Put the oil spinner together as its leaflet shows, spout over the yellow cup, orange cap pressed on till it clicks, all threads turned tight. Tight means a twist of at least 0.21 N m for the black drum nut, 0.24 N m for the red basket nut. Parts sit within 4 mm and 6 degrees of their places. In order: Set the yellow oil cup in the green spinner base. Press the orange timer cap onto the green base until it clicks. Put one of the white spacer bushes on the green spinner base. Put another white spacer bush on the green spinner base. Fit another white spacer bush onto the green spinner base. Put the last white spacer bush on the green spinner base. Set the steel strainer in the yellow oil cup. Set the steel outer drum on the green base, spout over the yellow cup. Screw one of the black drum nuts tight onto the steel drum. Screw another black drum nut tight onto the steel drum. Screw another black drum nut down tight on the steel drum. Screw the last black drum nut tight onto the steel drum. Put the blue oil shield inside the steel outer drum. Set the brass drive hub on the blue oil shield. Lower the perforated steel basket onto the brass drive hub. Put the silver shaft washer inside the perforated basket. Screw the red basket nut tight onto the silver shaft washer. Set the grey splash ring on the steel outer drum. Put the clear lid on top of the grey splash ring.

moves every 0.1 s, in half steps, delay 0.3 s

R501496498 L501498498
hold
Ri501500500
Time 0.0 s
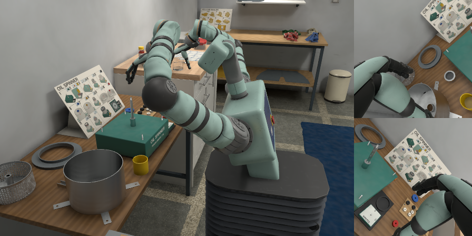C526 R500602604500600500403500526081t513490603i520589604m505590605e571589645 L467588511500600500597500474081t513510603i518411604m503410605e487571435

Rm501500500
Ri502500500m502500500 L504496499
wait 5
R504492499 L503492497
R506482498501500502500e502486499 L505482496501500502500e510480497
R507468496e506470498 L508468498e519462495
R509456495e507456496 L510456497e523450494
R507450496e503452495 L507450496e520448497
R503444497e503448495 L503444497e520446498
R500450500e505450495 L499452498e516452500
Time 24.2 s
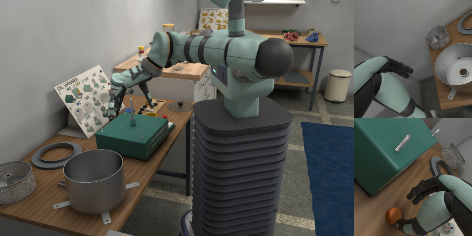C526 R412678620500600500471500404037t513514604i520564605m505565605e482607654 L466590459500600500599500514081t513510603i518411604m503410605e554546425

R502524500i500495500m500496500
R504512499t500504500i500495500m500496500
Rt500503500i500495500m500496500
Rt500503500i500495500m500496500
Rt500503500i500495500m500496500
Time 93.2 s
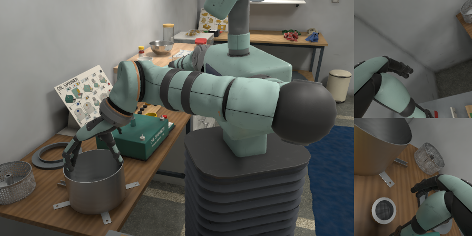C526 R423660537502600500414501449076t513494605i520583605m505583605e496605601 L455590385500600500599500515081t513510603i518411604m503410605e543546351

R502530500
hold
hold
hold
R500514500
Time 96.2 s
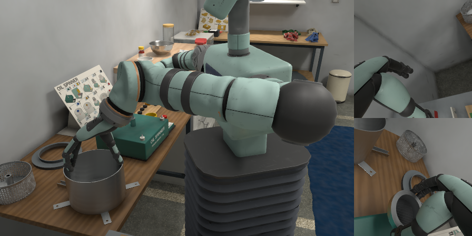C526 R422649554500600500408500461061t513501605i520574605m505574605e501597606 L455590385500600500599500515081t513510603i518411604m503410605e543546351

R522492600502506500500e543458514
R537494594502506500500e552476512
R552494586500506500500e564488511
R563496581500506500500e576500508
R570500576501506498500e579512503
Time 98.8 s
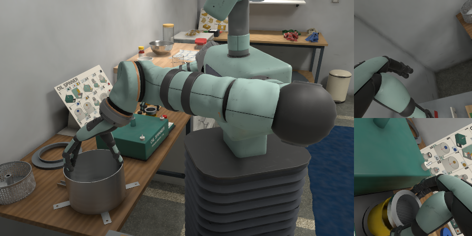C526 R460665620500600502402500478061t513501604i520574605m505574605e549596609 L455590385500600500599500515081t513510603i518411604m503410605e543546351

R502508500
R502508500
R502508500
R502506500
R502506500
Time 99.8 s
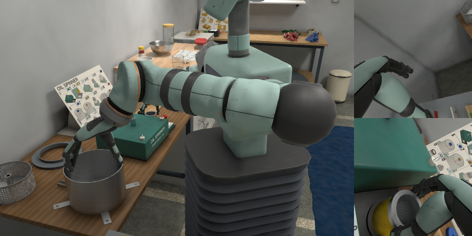C526 R460671620500600503402501478061t513501604i520574605m505574605e547600608 L455590385500600500599500515081t513510603i518411604m503410605e543546351

Rt500501500i500499500m500499500
Rt500499500i500501500m500501500
Rt500499500m500502500
Rt500498500i500502500m500502500
Rt500498500i500503500m500503500
Rt500496500i500506500m500506500
Rt500498500
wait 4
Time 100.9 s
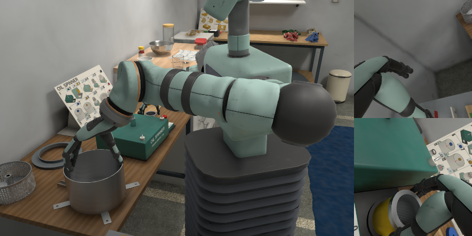C526 R460671620500600503402501478073t513496604i520582605m505582605e548600608 L455590385500600500599500515081t513510603i518411604m503410605e543546351

hold
hold
Li501500500m501500500
Li502500500
Lm502500500
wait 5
Re506532484
Re510566467
Re507574459
R502498500500500500500e498574457
Re492564461
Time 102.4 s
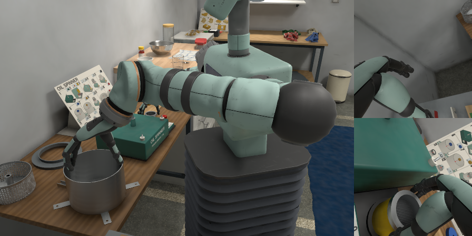C526 R460671620500600502402500478073t513496604i520582605m505582605e548603606 L455590385500600500599500515081t513510603i520411604m506410605e543546351

hold
hold
hold
hold
R502476500500492500500 L500510516500502500500t500495501i500508501m500506500
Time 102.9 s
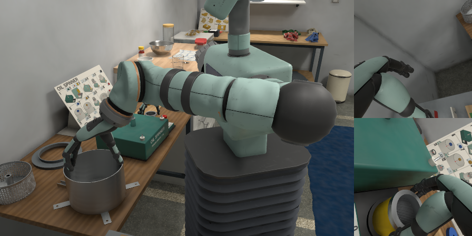C526 R460671620500600502403500478073t513496604i520582605m505582605e548619597 L455590385500600500599500515081t513510603i520411604m506410605e543546351

R502452500502484501500t500504500i500498500m500498500 L497526538498506500500t500489501i500514501m500511500
R501430498504476501500t500510500i500492500m500492500e501468522 L491538558494514499500t500488501i500513501m500512500
R499414496504468501500t499513500i500489500m500488500 L489550573489524498500t500488500i500511500m500512500
R488410484505464503500t499513500i500489500m500488500 L490556579487528499500t500489500i500511500m500512500
R476412471505464503500t500512500i500489500m500488500 L491554580488528501500t500488500i500510500m500512500
R464426455503464503500t500512500i500488500m500488500 L491556582488528503500t500488500i500511500m500512500
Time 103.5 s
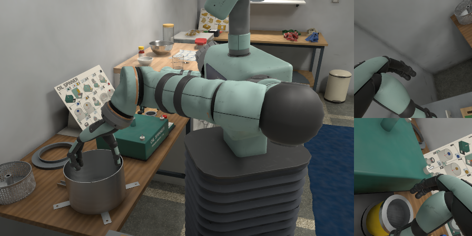C526 R461664620499600504405500470070t513498604i520580606m505581605e549615600 L454594391500600499599500511070t513503605i520422606m505418605e537547351

R455440441503464503500t501500500i500498500m500498500 L489556583488528503500t500489500i500505500m500511500
R446454433503464503500t500504499i499498499m500498499 L489556581488530503500t500492500i500506500m500505500
R443466427503464503500t499500500i500496500m500497500 L491556580488530503500t500497500m500504500e425532539
R441476428503464505500t500503500m500495500 L491554580489528505500t500498499i500503499e425534547
R441482426503464505500t500503500i500496500m500496500 L489552583489528507500t501491497i500506498m500506498e427538555
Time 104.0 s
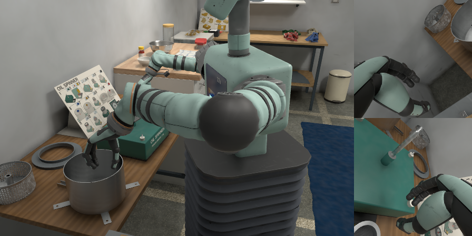C526 R452641610494600508422501437033t513517604i520562606m505562606e541603608 L450612415497599485598500482033t513484605i520439606m505439605e515553357

R443486425501464506500t500501500i500499500m500499500 L489552583489530507500t500499500i501500500m500501500e435544553
R443490426501464506500t500505499i500497499m500498499 L489554581489530507500i500499501
R442494422502464508500t500499500i500499500m500499500 L488554579489528507500m500498501
R440494422500464508500t500503500i500498500m500498500e416514475 L488554579491528506500i500499500
R444494423499464506500t500500501i500501500m500500501e416518469 L489556575494524508500m500499500
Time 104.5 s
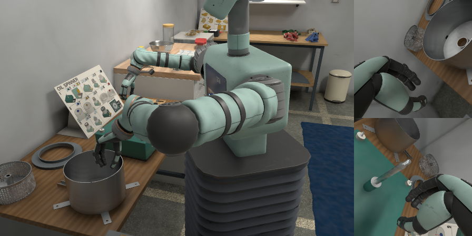C526 R435636590488599509449501414027t513519604i520558605m505558605e522600609 L446627438488596475590500456018t513476603i520445604m505445604e495563370

R447494418499464506500t500502500i500499500m500499500 L490556568496518507500
R454494414500464508500t500500501i500501500m500501500 L495550547
R464492412500464508500 L497538523
R475492405500464508500 L500520508
R483492403499464506500
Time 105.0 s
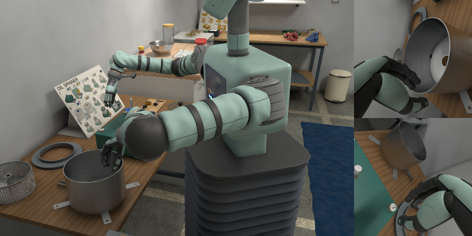C526 R420635571481598505478500403023t513521604i520557605m505557605e499603603 L442642458477593471578500437024t513479604i520442605m505443605e482577388

R487494404498464507500t500500499
R487496404498464507500
R485498405498464507500
R485498405498466507500
R485502407498466507500
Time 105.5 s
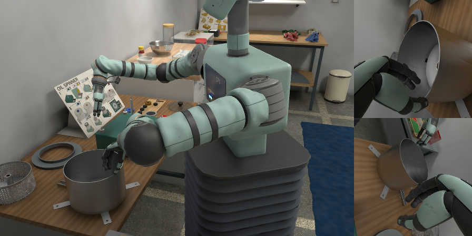C526 R411634543474597496516500401024t513521605i520558605m505558605e482606591 L441649463476593472576500436024t513479604i520442605m506442605e481582391

R485506407498464507500e449512420
R485512407497464505500
R486518409495464505500
R488532418495466505500
R492544434497470505500
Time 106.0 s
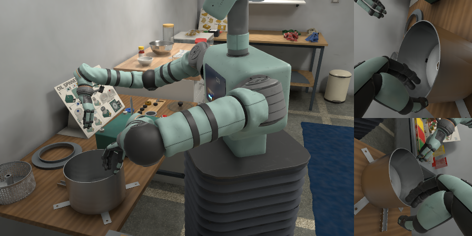C526 R406635519472595486545500411024t513521604i520558605m505558605e467609573 L441649463476593472576500436024t513479604i520442605m506442605e481582391

R497546462497474505500
R501540487497482505500
R504524499499492502500
R502506501500498502500
hold
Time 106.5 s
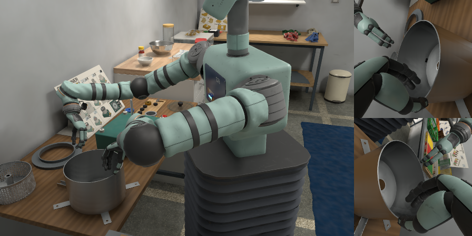C526 R402646497476593473574499432024t513521604i520558605m505558605e459610552 L441649463476593472576500436024t513479604i520442605m506442605e481582391

hold
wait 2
L501498498
L503498495
hold
hold
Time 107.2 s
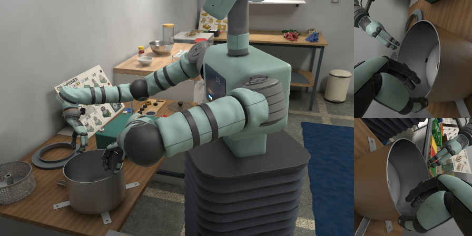C526 R402650497476593471576500435024t513521604i520558605m505558605e459611551 L441649463476593472576500436024t513479604i520442605m506442605e481582391

hold
Le503514497
L502496501e516550490
Le527580485
Le533590490
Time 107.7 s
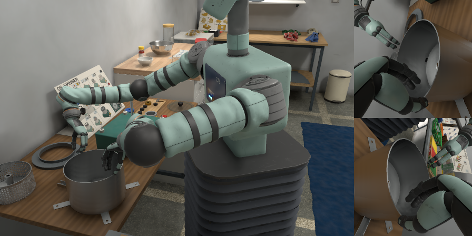C526 R402650497476593471576500435024t513521604i520558605m505558605e459611551 L441649463476593472576500436024t513479604i520442605m506442605e482582391

Le536592497
Le541590507
Le538576513
hold
L502498500
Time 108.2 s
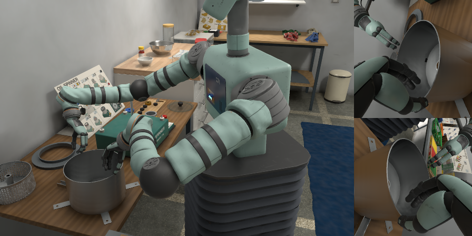C526 R402650497476593471576500435024t513521604i520558605m505558605e459611551 L441649463476593472576500436024t513479604i520442605m505442605e489602388

Le502506501
hold
hold
R503510497 L502514501498502500500
R503526497502500500500 L502528501
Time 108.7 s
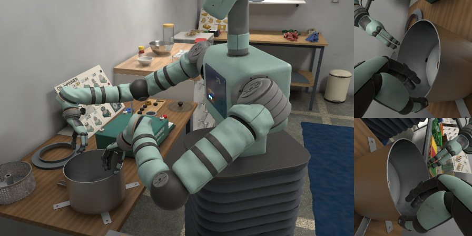C526 R402650497476593471576500435024t513521604i520558605m505558605e459611551 L441649463476593472577500436024t513479604i520442605m505442605e494612390

R503530497 L502532500
R504530499 L502530500
R504528499 L504528499
R502524500 L504526499
R502514500 L502514500
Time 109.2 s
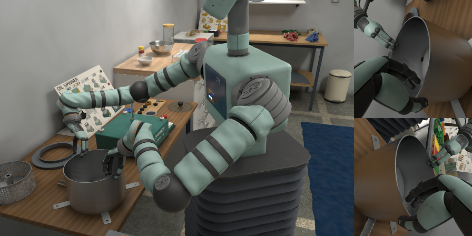C526 R402656496476593472576500435024t513521604i520558605m505558605e460612549 L441656463476593471576500435024t513479604i520442605m505442605e495615391

L502504500
hold
Rt500502500i500498500m500497500 Lt500497500i500503500m500503500
Rt500504500i500495500m500495500 Lt500495500i500505500m500505500
Rm500495500 Lt500495500i500505500m500505500
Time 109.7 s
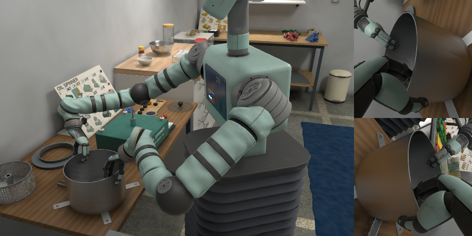C526 R402661496476593472576500435024t513521604i520558605m505558605e460614547 L441661463476593471576500435024t513479604i520442605m505442605e497617392

Rt500504500i500495500m500495500 Lt500495500i500505500m500505500
Rt500503500i500495500m500495500 Lt500496500i500505500m500505500
Rt500503500i500495500m500495500 Lt500496500i500505500m500505500
Rt500503500i500495500m500495500 Lt500495500i500505500m500505500
Rt500504500i500495500m500495500 Lt500495500i500505500m500505500
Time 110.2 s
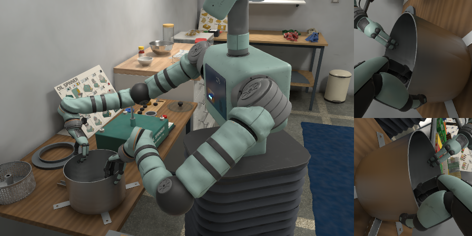C526 R402661496476593472576500435014t513525604i520552605m505552605e460614547 L441661463476593471576500435012t513473605i520448605m505449605e497617392

Ri500494500m500495500 Lt500495500i500506500m500506500
Rt500504501m500495500 Lt500495500
Rt500504500 Lt500494498i499504498m499504498
Rt500505500m500499499 Lt502481491i497509495m499509494
Rt500503499i499497499m500498499 Lt504469482i495515492m498515490
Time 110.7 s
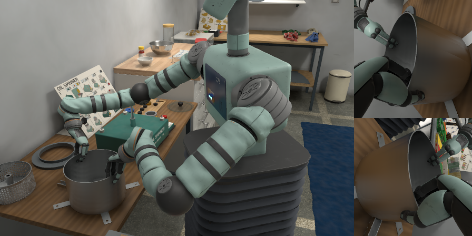C526 R402661496476593472576500435002t513530604i521545606m505544606e460614547 L441661463476593471576500435000t513467605i521455606m506455606e497617392

Rt501514494i497491496m499492495 Lt505467479i495516491m498517489
Rt503527486i495485493m498485491 Li495517491
Rt505534479i494481490m498482488
Rt505533480m498483489 Lt505468480m498517489
hold
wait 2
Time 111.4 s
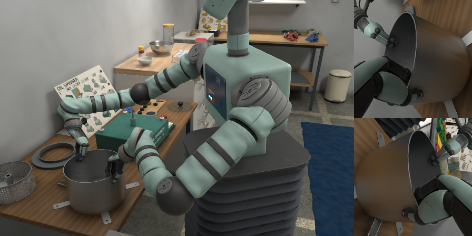C526 R402661496476593472576500435000t513534604i521542605m505542605e460614547 L441661463476593471576500435000t513464604i520457605m505456605e497617391

L502494500
R504494501
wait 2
R504470499 L504468501
R504444499 L504444501
R506430499 L502432500
R506424499 L502426500
R504422499 L502422500e477462497
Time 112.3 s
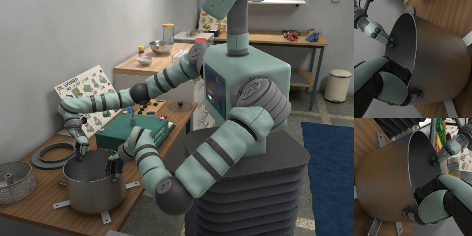C526 R402660496476593472576500435000t513534604i520542605m505541605e460613548 L441660463476593471576500435000t513464604i519457605m505456605e496617391

R504424499 L502424500e477460497
R504426499 L502424500e477462499
R504426499 L502424500e478462501
R504424499 L504424501e478460501
R504424499 L504424501e478456501
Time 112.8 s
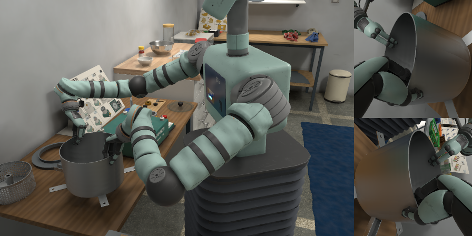C526 R402640496476593472576500435000t513534604i520542605m505541605e458607553 L441640463475593471576500435000t513464604i519457605m505456605e491608390

R504426499 L502424500
R504426499 L501426498
R504424499 L504426499
R505426497 L504424499
R506426492 L504426493
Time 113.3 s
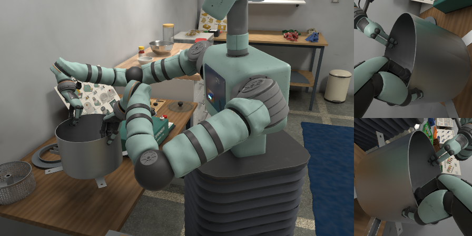C526 R402620497476593472576500435000t513534604i520542605m505541605e454598555 L441621463476593471576500435000t513464604i519457605m505456605e486597390

R507428486 L505428486
R510438481500504500500 L504438474500504500500
R515450478500510500500 L502450465500510500500
R523464484498522500500t504533480m498484490 L494464458500520500500
R530476495498532500500 L487474456500530500500
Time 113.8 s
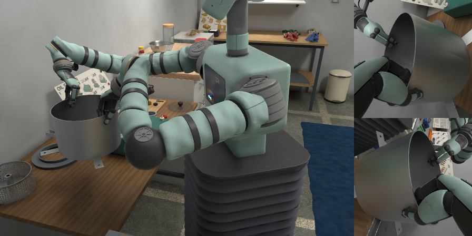C526 R402601495476593472576500435000t513534604i520542605m505541605e451586555 L441602462476593471576500435000t513464604i519457605m505457605e482583390

R534482498500534500500 L483482457500536502500e525538469
R535482493500536500500 L481486455500536502500e525538475
R538486489500536500500 L478488454500536500500
R539488484500536500500 L479488456500536500500t505468480i496516492m498517489
R538490480498536500500e508512515 L479490456498536500500
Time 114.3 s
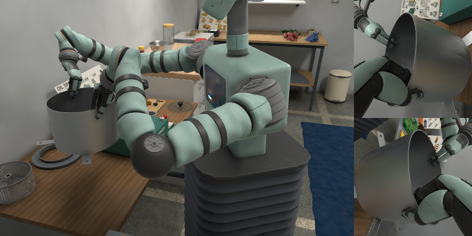C526 R408594492470593478560500420000t513534604i520541605m505541605e453586561 L438594451470593478559500419000t513464604i519457605m505457605e488584380

R540490478498536500500t504533480i495484492m498485490 L477492456500536500500
R541492474500536500500 L477494456500536500500
R542492469500534500500 L477496458500536500500
R541494467500534498500 L476496461500536500500
R541494467500536498500 L476496463500536502500
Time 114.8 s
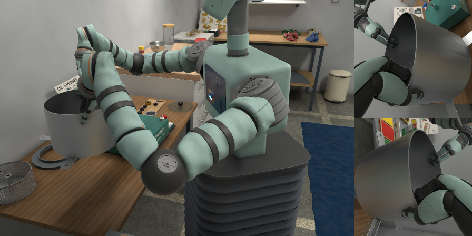C526 R416592489464593488531500405000t513534604i520541605m505541605e456588568 L432592440464593488531500405000t513465604i520457605m506457605e492589376

R539494466500534500500 L478496468499536502500
R537494466500530500500 L481496472498532500500
R529494474498524500500 L487494479500524500500
R520492483498516500500 L491494488500516500500
R512492491500508500500 L497494497
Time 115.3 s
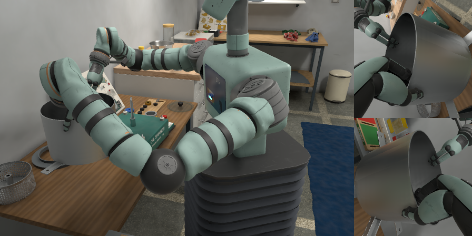C526 R427592480463593503494500400000t513534604i520542605m505541605e454582566 L424592429462593503493500400000t513465604i520457605m506457605e491588377

Re498508490
R504494501
hold
B500499499
L504496501 B499494492
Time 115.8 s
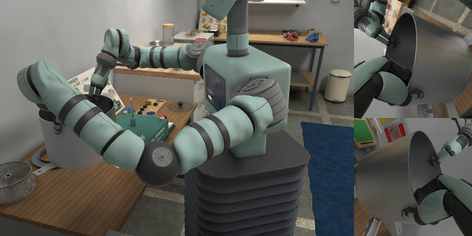C526 R431592476464593507481500402000t513534604i520542605m505541605e452580562 L421592425463593508480501402000t513465604i520458605m506457605e489586379

B496485480
B492474466
B489464454
B486456443
B484451435
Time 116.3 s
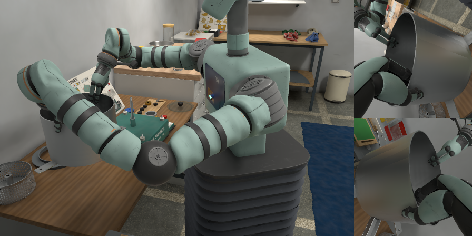C526 R431592480464593509478501402000t513534604i520542605m505541605e455580568 L419592430463593510477501403000t513465604i520458605m506457605e486586384

B483448430
B482446429
B483447431
B484451435
B486457442
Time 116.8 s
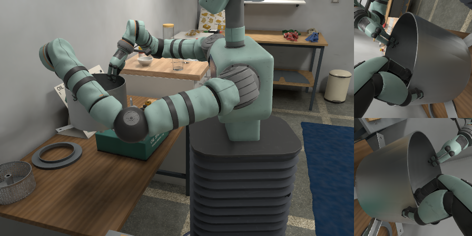C526 R438592535467593516457500410000t513534604i520542605m505541605e480580613 L415592489467593517456500410000t513465604i520457605m506457605e469586426

B489465453
B492474465
B496484479
Rt503533480
hold
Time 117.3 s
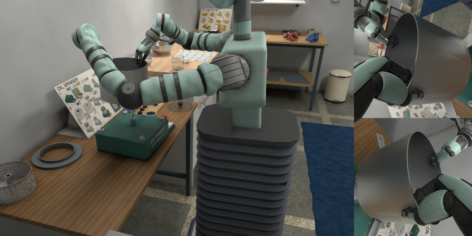C526 R457592587471593522437499422000t513534604i520542605m505541605e516580651 L425592547471593524437500423000t513465604i520457605m506457605e462586472

hold
hold
hold
hold
hold
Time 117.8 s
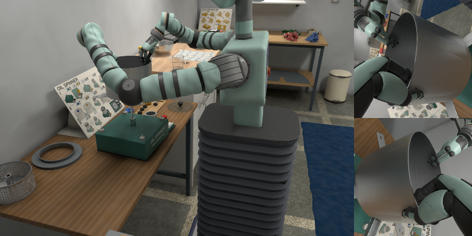C526 R460592592472593524434500425000t513534604i520542605m505541605e522580657 L426592554472593526434501425000t513465604i520458605m506457605e462586480

hold
hold
hold
R504508502 L504508502
R504524507 L506524506
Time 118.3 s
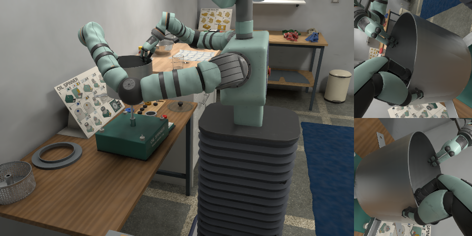C526 R461592593472593524434500425000t513534604i520542605m505541605e522580657 L427592555472593525434500425000t513465604i520458605m506457605e462586480

R503540506 L504540504
R503550500 L503550500
R503554497 L503554497
R503554497 L503556497
R506554497e516554493 L504554499
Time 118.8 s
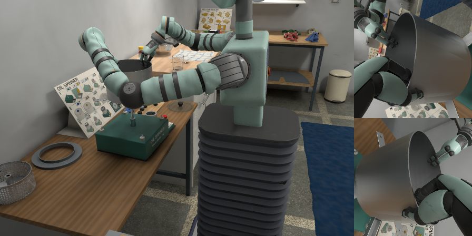C526 R461598594472593524434500425000t513534604i520542605m505541605e524585657 L427598555472593525434501425000t513464604i520457605m506457605e463590480

R506554497e516554490 L504554499
R504554499e516546493 L504554499
R504552499e517538495 L504550499
R504540499e514530495 L504540499
R504526499e510522496 L504526499
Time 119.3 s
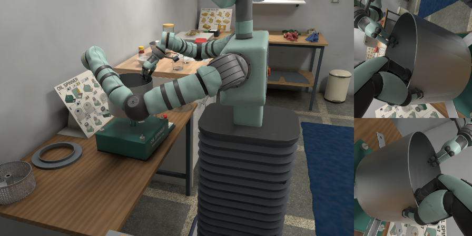C526 R460615594472593524434500425000t513534604i520542605m505541605e528598656 L426615555472593525434501425000t513464604i520457605m506457605e467601479

R504512499e503512497 L504512499
Re499502499
hold
hold
hold
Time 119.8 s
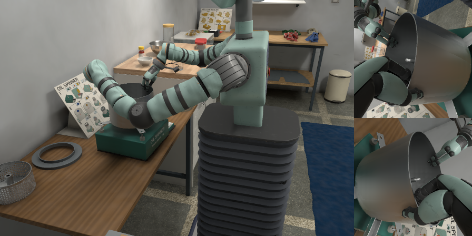C526 R461626594472593524434500425000t513534604i520542605m505541605e532606655 L427626555472593525434501425000t513464604i520457605m506457605e469607479

hold
hold
L504494499
hold
hold
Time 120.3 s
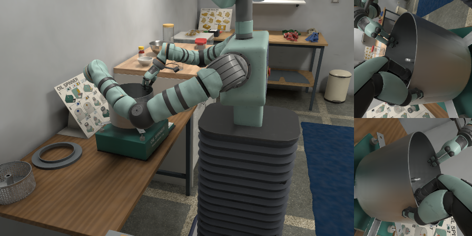C526 R461626594472593524434500425000t513534604i520542605m505541605e532605655 L426626555472593525434501425000t513464604i520457605m506457605e469607480

R501496499
R501500499500498500500 L504498499
R503502500 L506502500
R503504500 L506504500
R503506500 L506506500499498501500
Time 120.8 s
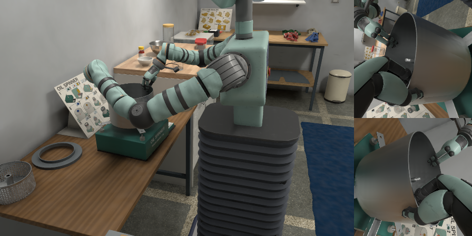C526 R461626594472593524434500425000t513534604i520542605m505541605e532606655 L427626555472593525434501425000t513465604i520457605m506457605e469607479

R503506497 L504506499
R503504497 L503504500
R503504497 L503504500
R504506499 L504506499
R504506499 L504506499501500501500
